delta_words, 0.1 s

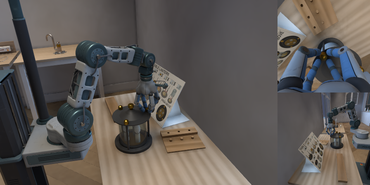R 16 589 1055, 0 100 0, -92 0 -39, 31, tips 0 -25 157, 25 0 158, 0 25 158, -25 0 157. Base. Camera 785, -2 43 90, 100 5 0

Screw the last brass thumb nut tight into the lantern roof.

R right 0 tipaway 0 close 11t500505500i495500500m500494500r504500500 B500500500
